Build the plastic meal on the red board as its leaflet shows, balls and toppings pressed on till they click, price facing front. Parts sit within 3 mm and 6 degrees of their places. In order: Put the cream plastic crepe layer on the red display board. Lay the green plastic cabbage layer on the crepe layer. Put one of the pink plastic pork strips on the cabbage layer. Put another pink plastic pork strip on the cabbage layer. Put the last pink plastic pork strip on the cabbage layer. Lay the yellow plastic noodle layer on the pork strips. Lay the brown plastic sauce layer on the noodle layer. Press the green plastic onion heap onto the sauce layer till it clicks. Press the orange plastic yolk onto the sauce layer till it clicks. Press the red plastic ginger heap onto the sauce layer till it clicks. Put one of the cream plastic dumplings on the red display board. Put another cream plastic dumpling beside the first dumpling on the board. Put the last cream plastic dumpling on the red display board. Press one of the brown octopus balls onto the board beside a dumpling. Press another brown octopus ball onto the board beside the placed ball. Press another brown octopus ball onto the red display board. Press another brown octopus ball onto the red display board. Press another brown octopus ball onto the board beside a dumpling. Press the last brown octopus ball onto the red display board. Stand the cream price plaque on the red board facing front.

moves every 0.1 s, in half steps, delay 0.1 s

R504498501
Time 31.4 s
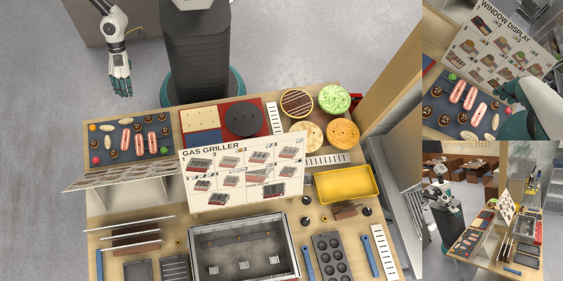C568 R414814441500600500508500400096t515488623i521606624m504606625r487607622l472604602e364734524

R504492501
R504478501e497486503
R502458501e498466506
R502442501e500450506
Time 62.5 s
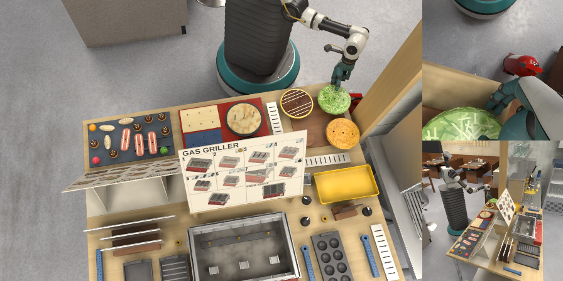C568 R631873466488567427512574566038t515521624i524573625m507573625r490540566l478539560e583827538

R498496485498500501500t500505500i500495500m500494500
R500498494485500502500t500511500i500489500m500488500
R499500504472500505500t500511500i500489500m500488500
R498500508476500504500t500509501i500502500m500495500
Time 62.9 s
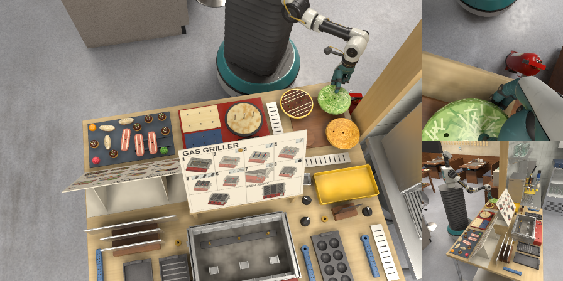C568 R631873463487562423511578561022t515528624i524566625m507564625r490540566l478539560e583828540

Rt500498500i500503500
Rt501506498i499495499m499495498r500500499l501500499
Rt502515494i499487497m499490495r500500497l501500497
Rt503522492i498486496m499487494
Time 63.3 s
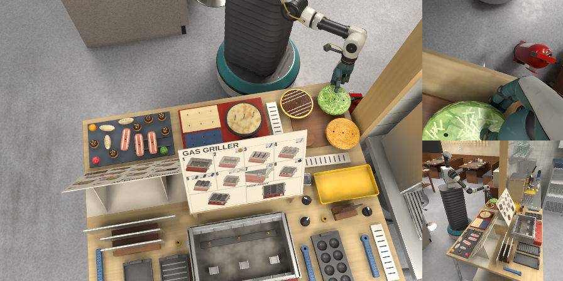C568 R631873464486556418510583555016t515532624i523563625m506562625r490540565l479539559e582829542

R499496502498500499500r500500497l501500497
R501490504485500502500t502521492i498490497m500488495r500500497l501500497
R500482506472500505500i499490497
R500478508463500507500t502522492i499490497r500500497l500500498
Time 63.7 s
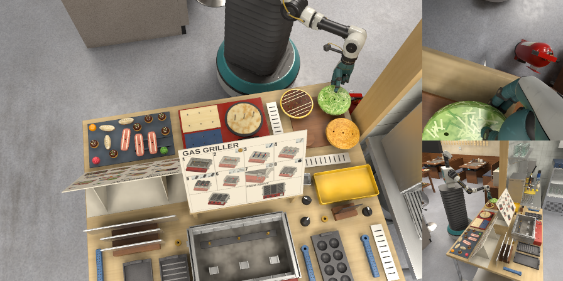C568 R631872463485550415509587549011t515533623i523560624m507559624r490540561l479539555e582830545

R500474506461500506500m499489496l500500498
R500474506461500506500t502522491i499491497r500501497l500501498
R499470504461500508500
R499464504461500508500
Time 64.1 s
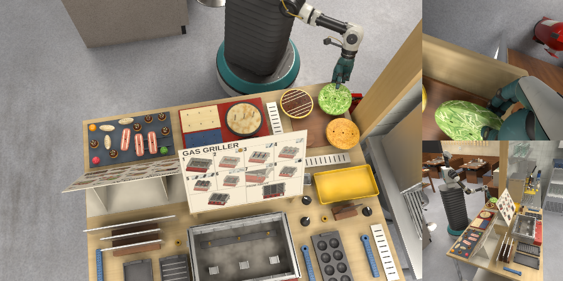C568 R631867464484525405505597525009t515534623i523558624m507557624r490541558l479540553e581834552

R497456505461500506500t502523491r500501498l500501499
R487458509467500506500
R471466515474500505500
R453478523485500502500r499501499l500501499
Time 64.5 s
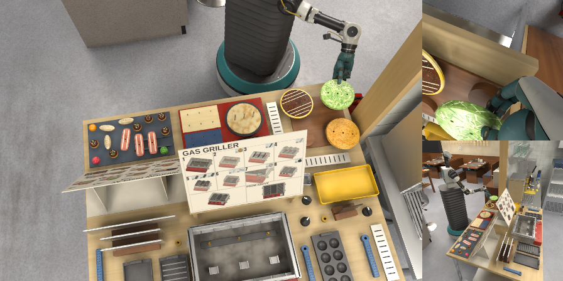C568 R629859464483501402500600501009t515534624i524558624m507557624r490542556l479541551e578836557

R439490527
R456496519
R481496509
hold
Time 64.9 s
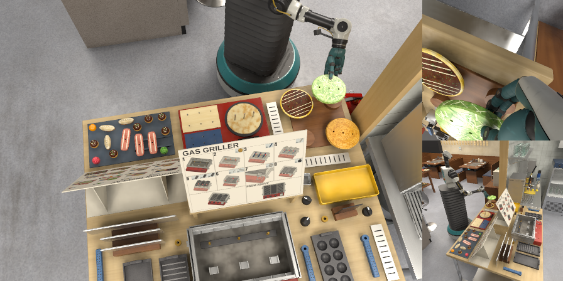C568 R620857468483497401500600497009t515534624i524558624m507557624r490542556l478542551e570840561

R501496502498502501500
hold
R499496502
B500499496
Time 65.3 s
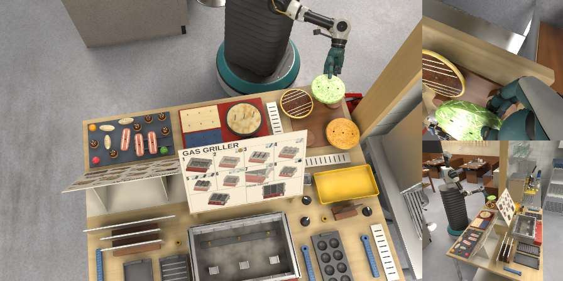C568 R620857468482497402500600497009t515534624i524558624m507557624r490542556l478542551e570840561

B500496484
B499493468
B498489453
B498486441
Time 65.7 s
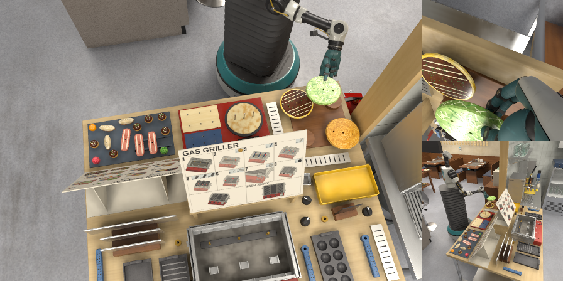C568 R609857463476497403499600497009t515534624i524558624m507557624r490542556l478542551e563840558

B498485434
B498485432
B498485433
B498486440
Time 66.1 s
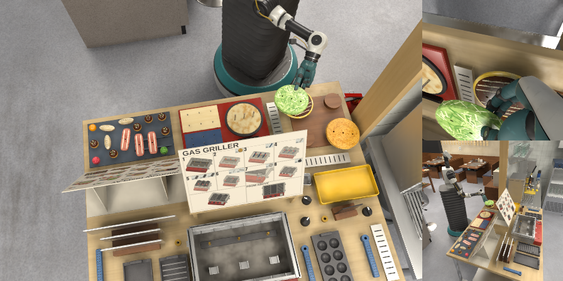C568 R574857452457497410499600497009t515534624i524558624m507557624r490542556l478542551e548840555

B498489452
B499492466
Rt501523490m499492497r500501500 B500496483
hold
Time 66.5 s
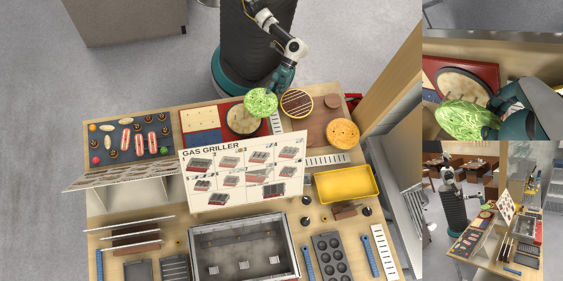C568 R550857450446497416498600497009t515534624i524558624m507557624r490542556l478542551e539840554

hold
hold
hold
hold
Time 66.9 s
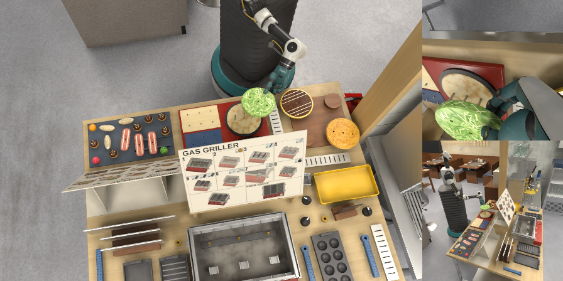C568 R550857450446497416498600497009t515534623i524558624m506558624r490543556l478542551e539840554

R485496500502490501500
R474498497504480501500
R460498495506470500500
R455498492506464500500
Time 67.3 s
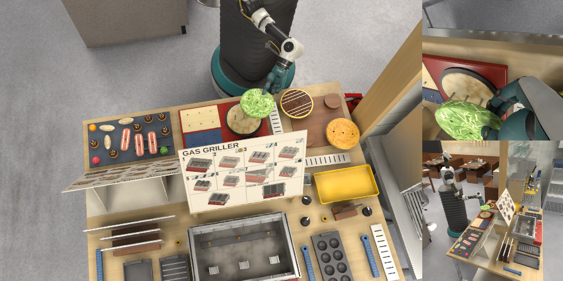C568 R547858449454499411498600499009t515534623i524558624m506558624r490543556l478542551e531841556

R451496491508460500500
R451498491508460502500
R451498491508460502500
R449498489508460502500
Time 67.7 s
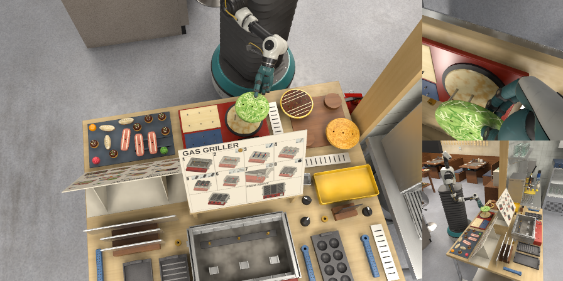C568 R537858446480504402498600505009t515534623i524558624m506558624r490543556l478542551e509840557

R451496489508460500500
R453498490508462500500
R463498492506468500500
R475496493504478501500
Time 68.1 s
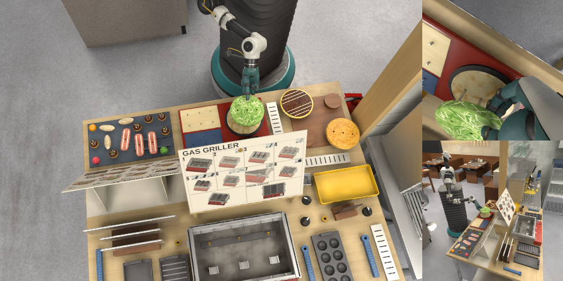C568 R528859443507510401495599510009t515534623i524558624m506558624r490543556l478542551e484829552

R488496497502488501500
hold
hold
hold
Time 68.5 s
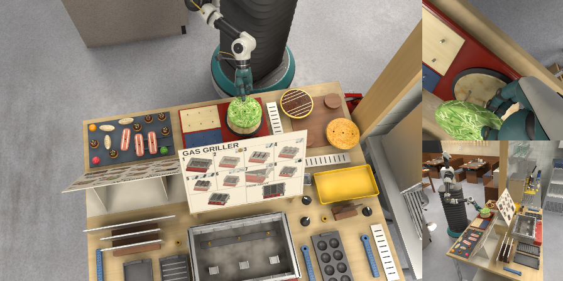C568 R526859443514512402495599511009t515534623i524558624m506558624r490543556l478542551e479826551

hold
R502500501500502500500
R502502501
R502502501500502500500
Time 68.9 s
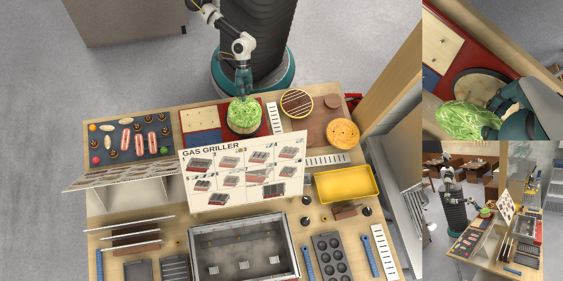C568 R526859443514512402495599512009t515534623i524558624m506558624r490543556l478542551e479826551

R503502503502502499500
R504504501
R504504501
R502502501
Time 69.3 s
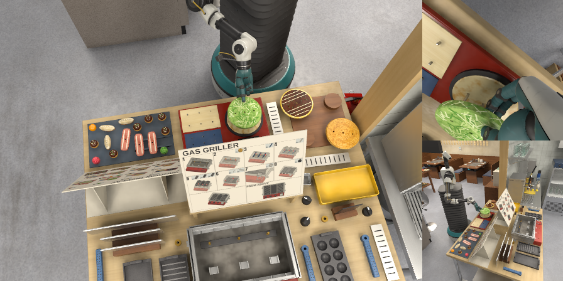C568 R526861443513514402495599513009t515534623i524558624m506558624r490543556l478542551e481827551

R503500503
hold
R501498504t500524490m499492498
R499496502
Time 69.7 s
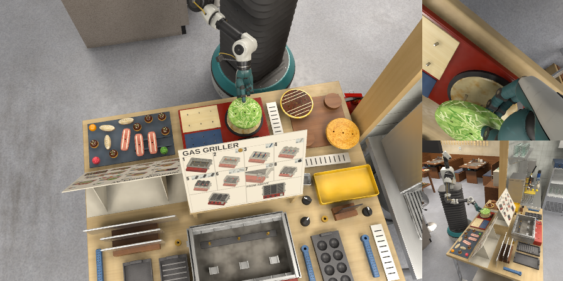C568 R527861443513514402495599513009t515534623i524558624m506558624r490543556l478542551e481827552

R498496501
R498498499
R501498498m500490496
R502498499
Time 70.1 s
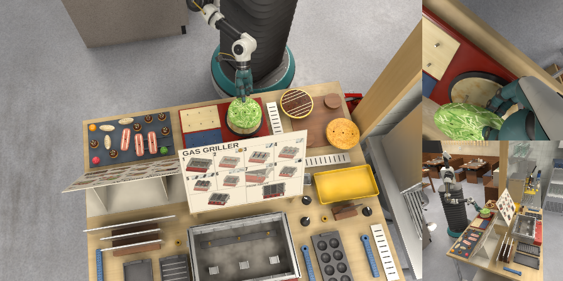C568 R526862443513514402495599513009t513535623i524558624m506559625r490543556l478542551e480827552

R504498499
R504502499
R504504501
R502504501t503523491
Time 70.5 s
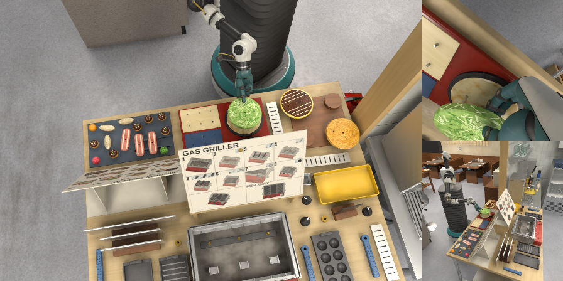C568 R526862443513514402495599513009t513535623i524558624m507559625r490543556l478542551e481828552

R502500501
hold
hold
R502494499
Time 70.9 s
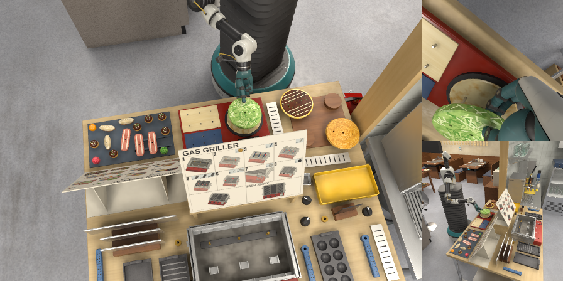C568 R526863443513513402495599513009t513535623i524558624m507559626r490543556l478542551e481828552

R503492497
R505492497
R504494499
R504496501
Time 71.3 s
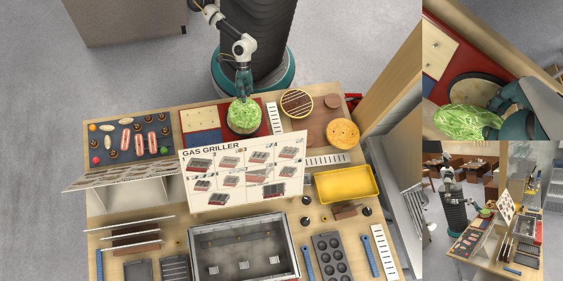C568 R527862443513514402495599513009t514535623i524558624m507559626r490543556l478542551e482828552

R503496503
R499496502t504523490i498492498m499489495
R498496501
R498496499
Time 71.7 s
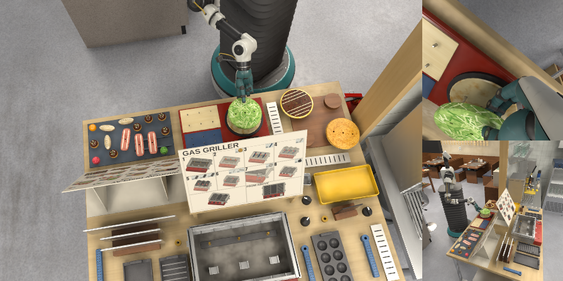C568 R526862443513514402496599513009t514535623i523558625m507558625r490543556l478542551e481828552

R501496498
R503496497
hold
R505498497
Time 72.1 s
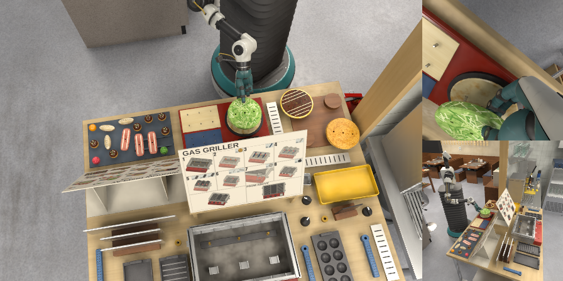C568 R526862443513514402495599513009t515535623i523559625m507558625r490543556l478542551e481828552

R506498500
R506496502
R503496503
R499496502
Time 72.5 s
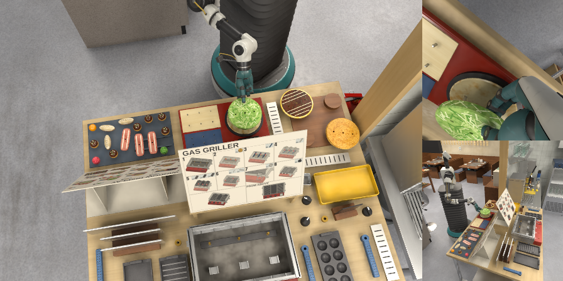C568 R527862443513514402495599513009t515535623i523559625m507558625r490543556l478542551e482828552

R498496501
R498496499
R501498498
hold
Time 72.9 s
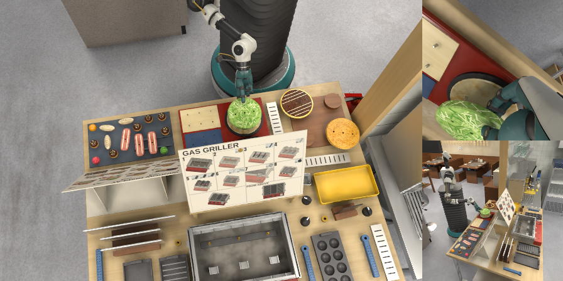C568 R526862443513514402496599513009t515535623i523559625m507558625r490543556l478542551e481828552

R504500499
hold
hold
hold
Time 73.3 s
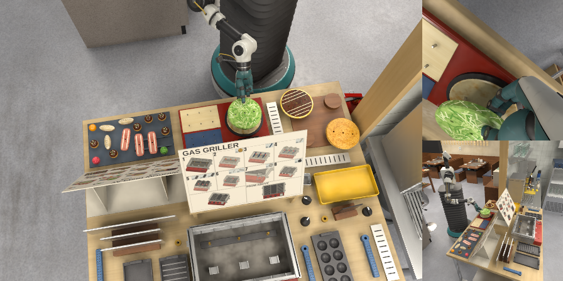C568 R526863443513514402495599513009t515535623i523559625m507558625r490543556l478542551e482828552

R502506499506500502500t501520492m499492497
R502514499512500503500t501515494i500494498m499494498
R503520497516500502500t500512495i500495498m499495498
R501518496518500503500t500510497i500496499m500496499
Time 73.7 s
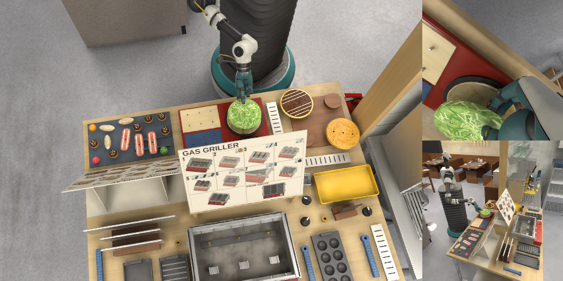C568 R526866443512520403494598520009t515535623i524559625m506559626r490543556l478542551e483829551

R502512494526500503500t500509497i500497499m500496499
R503502495534500505500t500507498m500497499
R503500495538500504500t500507498i499497499
R502500494540500505500t500506498i499497499
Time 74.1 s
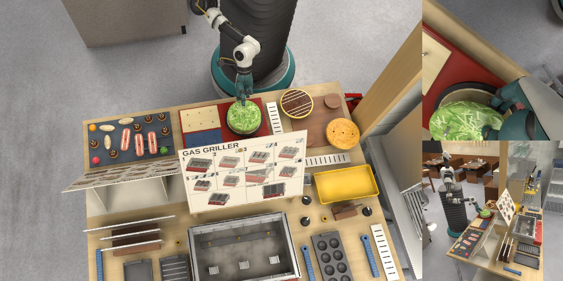C568 R526868443512540409492592539010t515535623i524560625m506560626r490543556l478542551e485827543

R502498494540500505500t500505499
R502498494536500505500t500504499
R503498497526500505500t501503500m499494498
Rl500500501
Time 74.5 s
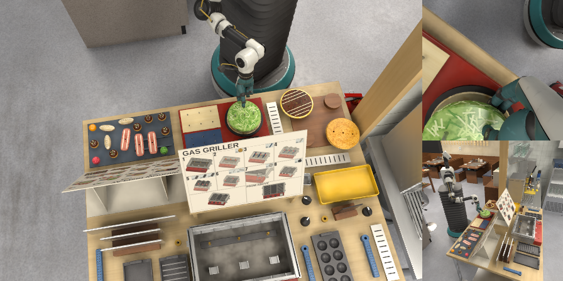C568 R526868443510560420489580559012t514536623i524563626m506562627r490543556l478542551e491825535

Rt501502500m500493497r500500501
Rm500494497
hold
R502502499506500500500t500501500i500497500m500497499
R502500499514500502500t500501500i500500501m499500500r500500499
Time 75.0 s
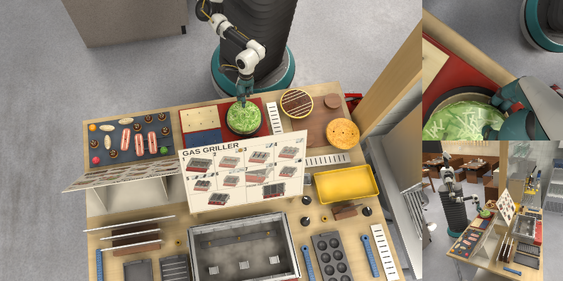C568 R527869443510561422489579560013t514535623i524563626m506561627r490543557l478542552e491825534

R501498498520500503500t500498500i500502500m500502500
R502498501522500504500t500496500i499503499m500504499
R500498506518500503500t500490501i499506498m500511498r500499502l500500501
R500496516512500501500t501488502m500510498r500498504l501498504
